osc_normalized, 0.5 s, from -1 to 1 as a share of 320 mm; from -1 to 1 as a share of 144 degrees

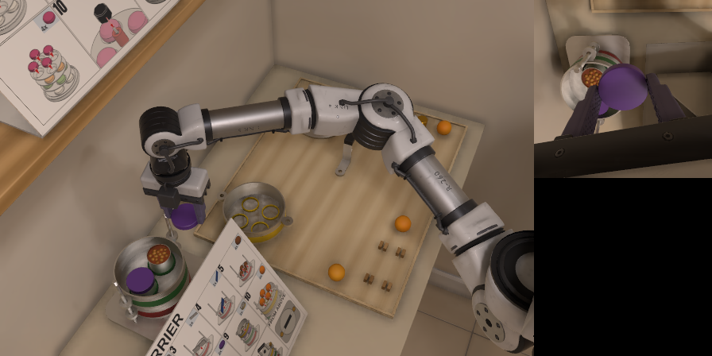R 824 64 1085, -1 0 -100, -96 -29 1, 54. Base. Camera 329 495 1954, 36 -52 -78, -85 -52 -5

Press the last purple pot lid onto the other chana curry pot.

[0.159, 0.132, -0.237, -0.002, -0.002, -0.030, 0.20, 0.000, 0.000, 0.000]
